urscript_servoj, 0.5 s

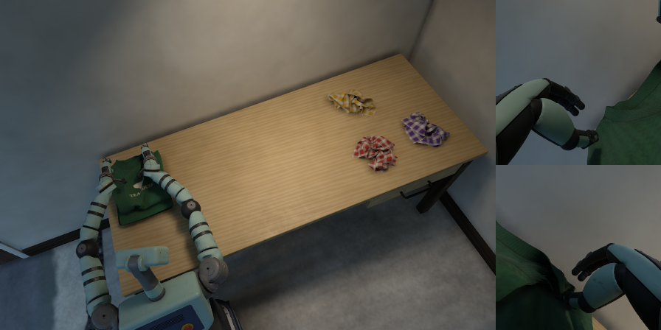R joints 114 30 -59 34 41 -45 63, 923 -114 867, 57 -1 -82, 82 -3 57, 27, tips 12 22 104, 18 62 105, 4 62 105. L joints 119 34 -69 45 52 -53 69, 897 77 900, 55 -1 -83, -83 3 -55, 35, tips 13 -16 104, 18 -64 106, 3 -63 106. Torso joints 36. Base. Camera -265 -349 2394, 50 -12 -86, -39 -92 -9
servoj([1.9910, 0.5164, -1.0290, 0.5930, 0.7084, -0.7929, 1.1057]) # right
rq_move(168) # right
set_thumb([0.012, 0.022, 0.104]) # right
set_index([0.018, 0.062, 0.105]) # right
set_middle([0.004, 0.062, 0.105]) # right
servoj([2.0848, 0.5892, -1.2091, 0.7838, 0.9025, -0.9182, 1.1976]) # left
rq_move(143) # left
set_thumb([0.013, -0.016, 0.104]) # left
set_index([0.018, -0.064, 0.106]) # left
set_middle([0.003, -0.063, 0.106]) # left
set_torso([0.036])
set_base([0.000, 0.000, 0.0000])

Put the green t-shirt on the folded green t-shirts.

servoj([2.0868, 0.3533, -1.0742, 0.1946, 0.8186, -0.5660, 0.8649]) # right
rq_move(114) # right
set_thumb([0.013, 0.006, 0.104]) # right
set_index([0.018, 0.063, 0.105]) # right
set_middle([0.004, 0.064, 0.106]) # right
servoj([2.1036, 0.6013, -1.1912, 0.8034, 0.9625, -0.9744, 1.1739]) # left
rq_move(142) # left
set_thumb([0.013, -0.015, 0.104]) # left
set_index([0.018, -0.064, 0.105]) # left
set_middle([0.003, -0.064, 0.106]) # left
set_torso([0.034])
set_base([0.000, 0.000, 0.0005])
